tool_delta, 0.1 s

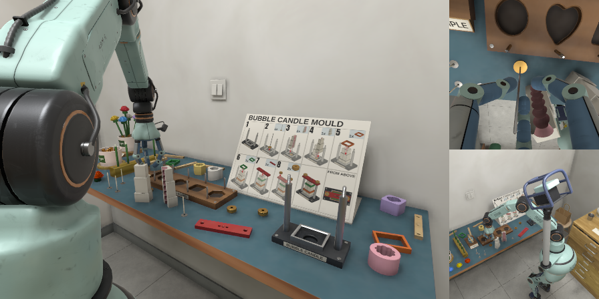R -272 267 825, 0 100 -1, 49 0 -87, 23, tips 0 -19 146, 17 9 147, -17 10 147. Base. Camera 1174, 0 26 97, 100 2 0

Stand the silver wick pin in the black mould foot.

R493496501500500507501t500500500i500500500m500500500 B500500500
